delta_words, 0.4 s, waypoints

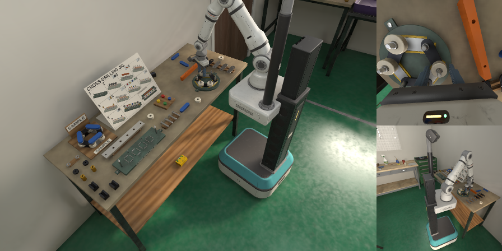R 7 1098 1460, -1 100 0, -52 -1 85, 49. Base. Camera 1136, -6 75 66, 100 8 0

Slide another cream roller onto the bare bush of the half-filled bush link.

R left 1 up 23 near 1 tipaway 0 open 1 B500500500
